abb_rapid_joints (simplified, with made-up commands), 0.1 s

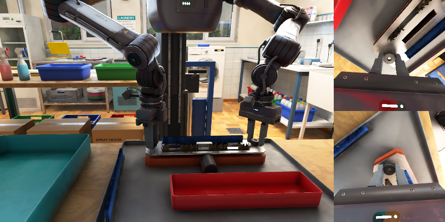R joints 51 59 -89 104 -61 -26 82, 359 -256 67, 0 0 -100, -72 70 0, 27. L joints 58 16 -87 69 -72 -26 -113, 468 53 68, 0 0 -100, -95 -32 0, 27. Torso joints 885. Base. Camera 945 -440 366, -88 35 -31, 37 93 0
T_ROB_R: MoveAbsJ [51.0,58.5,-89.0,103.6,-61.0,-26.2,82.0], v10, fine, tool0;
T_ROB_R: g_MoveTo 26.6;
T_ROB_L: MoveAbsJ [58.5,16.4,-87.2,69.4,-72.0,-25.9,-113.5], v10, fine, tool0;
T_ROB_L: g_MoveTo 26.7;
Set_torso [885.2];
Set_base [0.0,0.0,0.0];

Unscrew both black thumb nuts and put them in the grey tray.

T_ROB_R: MoveAbsJ [53.7,58.6,-92.6,104.0,-59.6,-25.7,55.3], v150, fine, tool0;
T_ROB_R: g_MoveTo 0.3;
T_ROB_L: MoveAbsJ [55.1,16.1,-81.5,68.1,-74.0,-30.0,-88.3], v300, fine, tool0;
T_ROB_L: g_MoveTo 0.2;
